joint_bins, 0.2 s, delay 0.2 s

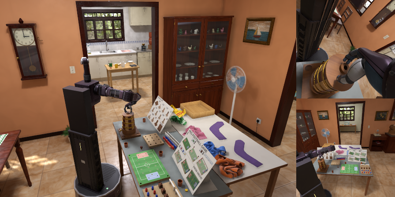R joints 75 109 -98 126 -59 63 92, 222 -318 259, -3 1 -100, 1 100 1, 45, tips 13 11 104, 20 68 106, 5 68 105, -9 34 55, -19 34 49. Torso joints 789. Base. Camera -1286 -1267 1127, 83 40 -38, 43 -90 -2

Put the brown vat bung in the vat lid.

116 146 123 104 143 132 93 143 128 128 128 128 128 128 128 128 128 128 128 128 128 127 128 130 128 128 128
